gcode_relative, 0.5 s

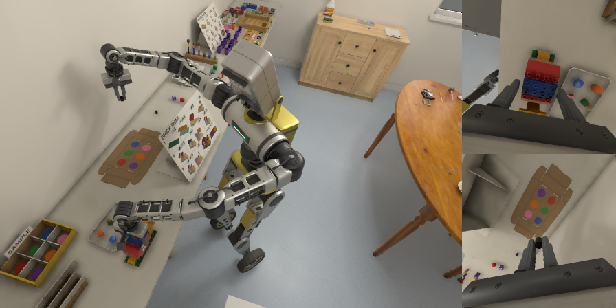R 419 -500 1131, 0 0 -100, 100 -2 0, 14. L 590 52 882, 0 0 -100, 65 -76 0, 75. Base. Camera 598 567 1892, -42 -52 -74, -84 54 10

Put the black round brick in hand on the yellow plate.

T1 G91 G1 X3.1 Y17.8 Z3.3 A0.0 B0.0 C0.0 S0.0
T2 G91 G1 X-0.8 Y1.7 Z16.3 A0.0 B0.0 C0.0 S74.7
